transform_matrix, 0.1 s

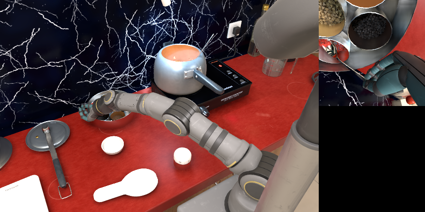R 727 289 76, 96 29 -8, -20 43 -88, 0, tips 13 35 103, 18 45 105, 3 45 104. Camera -167 443 810, 66 -38 -65, -50 -86 0
matrix: 0.215 -0.204 0.955 0.727 -0.855 0.434 0.285 0.289 -0.472 -0.878 -0.081 0.076; gripper: 0.000; thumb: 0.013 0.035 0.103; index: 0.018 0.045 0.105; middle: 0.003 0.045 0.104

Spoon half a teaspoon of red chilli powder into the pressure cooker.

matrix: 0.296 -0.248 0.922 0.718 -0.894 0.269 0.359 0.294 -0.337 -0.931 -0.142 0.074; thumb: 0.015 0.045 0.099; index: 0.017 0.039 0.102; middle: 0.004 0.041 0.103
